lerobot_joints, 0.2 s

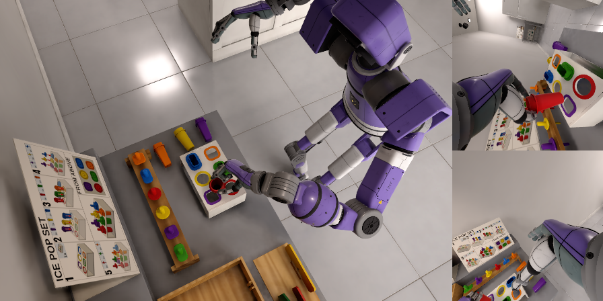R joints 35 131 33 138 -91 62 -40, 428 -179 455, 58 45 -68, 63 -78 2, 96, tips 15 -12 123, 21 106 124, 4 106 125, -13 107 122. L joints 69 33 -30 106 65 -60 -62, 599 73 202, 71 -13 -69, 1 98 -17, 19, tips 15 -22 124, 15 -68 125, 7 -45 63, -10 -43 56. Torso joints 425. Base. Camera 788 426 1234, -23 -38 -90, -89 45 3
{"right_j1.pos": 35.0, "right_j2.pos": 131.3, "right_j3.pos": 33.3, "right_j4.pos": 137.9, "right_j5.pos": -90.5, "right_j6.pos": 61.6, "right_j7.pos": -39.6, "right_grip.pos": 100, "right_thumb_x.pos": 14.9, "right_thumb_y.pos": -12.0, "right_thumb_z.pos": 123.1, "right_index_x.pos": 21.1, "right_index_y.pos": 105.6, "right_index_z.pos": 124.2, "right_middle_x.pos": 3.9, "right_middle_y.pos": 106.3, "right_middle_z.pos": 125.3, "right_ring_x.pos": -12.5, "right_ring_y.pos": 106.7, "right_ring_z.pos": 121.6, "left_j1.pos": 69.3, "left_j2.pos": 32.8, "left_j3.pos": -29.8, "left_j4.pos": 105.9, "left_j5.pos": 65.0, "left_j6.pos": -60.5, "left_j7.pos": -61.5, "left_grip.pos": 20, "left_thumb_x.pos": 15.1, "left_thumb_y.pos": -22.3, "left_thumb_z.pos": 124.3, "left_index_x.pos": 15.0, "left_index_y.pos": -68.2, "left_index_z.pos": 125.3, "left_middle_x.pos": 6.5, "left_middle_y.pos": -45.3, "left_middle_z.pos": 62.5, "left_ring_x.pos": -9.9, "left_ring_y.pos": -42.8, "left_ring_z.pos": 55.9, "t1.pos": 424.6, "forward.pos": 0.0, "left.pos": 0.0, "turn_left.pos": 0.0}

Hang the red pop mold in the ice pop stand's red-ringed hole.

{"right_j1.pos": 35.0, "right_j2.pos": 131.4, "right_j3.pos": 33.4, "right_j4.pos": 137.9, "right_j5.pos": -90.5, "right_j6.pos": 61.7, "right_j7.pos": -39.5, "right_grip.pos": 100, "right_thumb_x.pos": 14.9, "right_thumb_y.pos": -12.0, "right_thumb_z.pos": 123.1, "right_index_x.pos": 21.1, "right_index_y.pos": 105.6, "right_index_z.pos": 124.3, "right_middle_x.pos": 3.9, "right_middle_y.pos": 106.3, "right_middle_z.pos": 125.3, "right_ring_x.pos": -12.6, "right_ring_y.pos": 106.7, "right_ring_z.pos": 121.6, "left_j1.pos": 66.4, "left_j2.pos": 37.7, "left_j3.pos": -30.6, "left_j4.pos": 114.6, "left_j5.pos": 68.3, "left_j6.pos": -61.1, "left_j7.pos": -69.5, "left_grip.pos": 4, "left_thumb_x.pos": 17.0, "left_thumb_y.pos": -42.8, "left_thumb_z.pos": 119.3, "left_index_x.pos": 17.9, "left_index_y.pos": -48.4, "left_index_z.pos": 119.3, "left_middle_x.pos": 6.6, "left_middle_y.pos": -44.5, "left_middle_z.pos": 63.1, "left_ring_x.pos": -9.9, "left_ring_y.pos": -42.8, "left_ring_z.pos": 55.9, "t1.pos": 424.6, "forward.pos": -0.1, "left.pos": 0.0, "turn_left.pos": 0.0}
